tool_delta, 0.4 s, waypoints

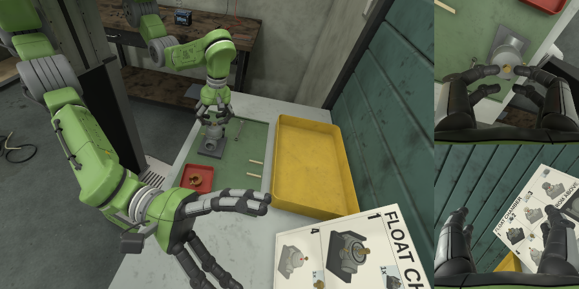R 57 298 86, 89 -11 -44, -18 80 -57, 126, tips 18 -74 147, 18 74 147, -18 74 147, -18 -74 147. L 19 470 556, 0 100 0, -98 0 -18, 19, tips 18 18 130, 18 -18 130, -18 -18 130, -18 18 131. Base. Camera 591, 5 72 69, 100 -7 0

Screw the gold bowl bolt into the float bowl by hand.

R500500500500500500500t500500500i500500500m500500500r500500500 L500500503500500501501t500499500i500500500m500500500r500499500 B500500500
